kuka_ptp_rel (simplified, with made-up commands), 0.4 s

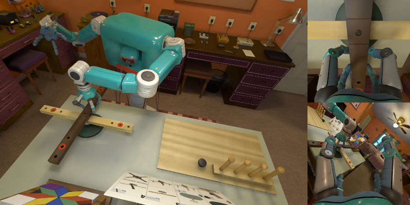R joints -2 54 33 131 116 -55 66, 373 -311 1114, 57 82 -7, 82 -57 -8, 126, tips 0 -73 123, 72 0 123, 0 72 123, -72 0 123. L joints 85 23 -67 80 -97 94 46, 475 18 903, 0 0 -100, 89 -46 0, 50, tips 0 31 122, 32 0 123, 0 -32 122, -32 0 122. Torso joints 388. Base. Camera 802 525 1510, -63 -29 -72, -49 87 8

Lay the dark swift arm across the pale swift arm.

L: PTP_REL {A1 -0.85, A2 -0.09, A3 -0.61, A4 0.33, A5 -0.81, A6 -0.99, A7 0.19}
L: GRIP(35.1)
